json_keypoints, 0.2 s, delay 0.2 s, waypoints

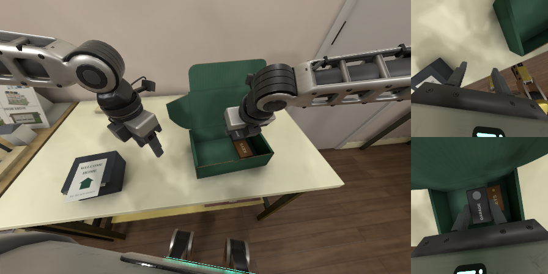R 426 -42 126, 39 14 -91, 35 -94 0, 43. L 318 191 139, 2 -7 -100, -41 -91 5, 57. Base. Head 8 49. Camera 117 11 436, 65 9 -75, 14 -99 0
{"right": {"points": [378.4, -59.1, 235.2, 414.4, -12.3, 126.1, 436.7, -71.2, 126.4]}, "left": {"points": [315.3, 199.1, 258.9, 302.7, 156.4, 141.1, 333.8, 226.2, 137.3]}, "base": [0.0, 0.0, 0.000], "head": [0.139, 0.852]}

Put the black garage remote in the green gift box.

{"right": {"points": [375.1, -48.5, 234.9, 412.1, -3.7, 126.0, 432.2, -57.5, 125.9]}, "left": {"points": [315.6, 198.4, 259.0, 302.9, 155.1, 141.4, 333.8, 225.0, 137.3]}}
